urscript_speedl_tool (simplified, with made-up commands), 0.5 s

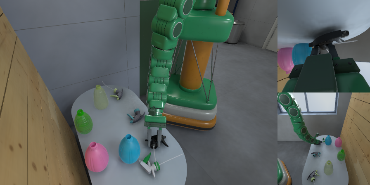R 66 590 404, -8 63 -77, 100 2 -8, 31. Camera 619, 0 60 80, 100 0 0

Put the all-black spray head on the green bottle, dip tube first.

speedl(in_tool([-0.119, -0.036, -0.113, -0.04, 0.08, -0.12]), a=5)
rq_move(254)
